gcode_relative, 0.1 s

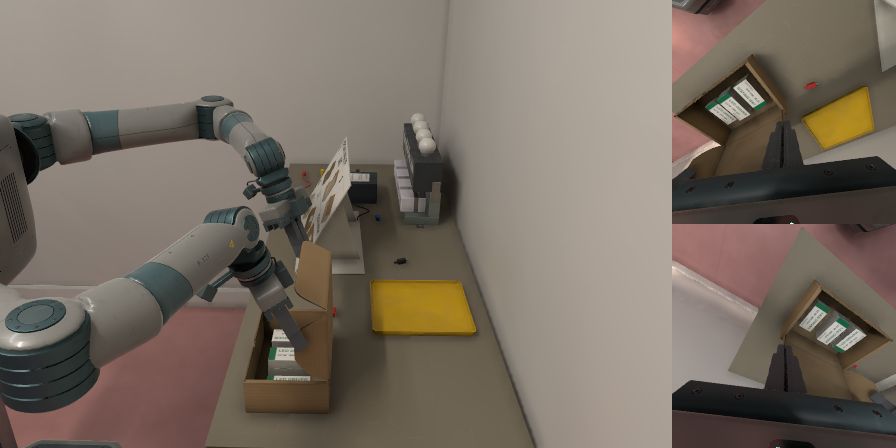R 685 -111 180, 36 15 -92, -40 92 -1, 2. L 689 156 180, 36 -15 -92, 41 91 1, 2. Base. Camera 776 -962 817, -2 90 -43, 100 3 0

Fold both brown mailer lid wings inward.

T1 G91 G1 X-0.3 Y3.4 Z0.0 A0.0 B0.0 C-4.2 S0.0
T2 G91 G1 X-1.0 Y-4.2 Z0.0 A-0.1 B0.0 C4.2 S0.4
